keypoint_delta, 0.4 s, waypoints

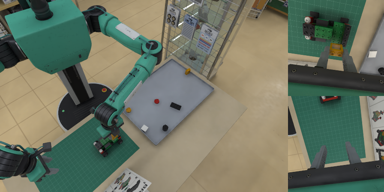R -353 750 164, 20 97 17, 68 -1 -74, 46. L -138 838 328, 0 100 0, 73 0 69, 31. Base. Camera 963, 1 84 55, 100 -1 0

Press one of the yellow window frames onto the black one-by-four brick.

R500500500501500501501500501 L498506499478501478523501521 B500500500
